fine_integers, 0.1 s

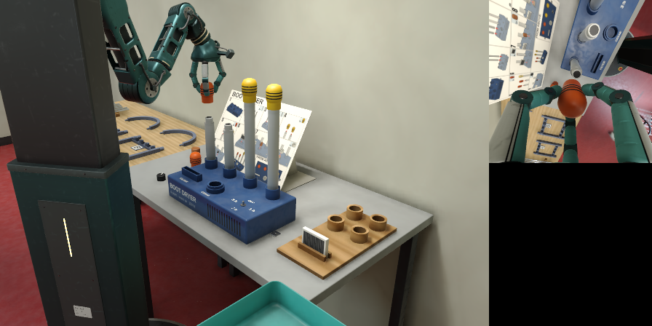R 425 -157 345, 0 0 -100, -67 75 0, 36, tips 0 -24 152, 25 14 152, -23 13 152. Base. Camera -901 -569 676, 90 20 -39, 21 -98 -1
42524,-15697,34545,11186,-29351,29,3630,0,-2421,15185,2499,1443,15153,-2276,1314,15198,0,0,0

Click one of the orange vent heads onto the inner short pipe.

42671,-15775,34490,11182,-29348,-5,2138,0,214,13857,-714,-365,13237,1037,-594,13083,-2592,-71,612
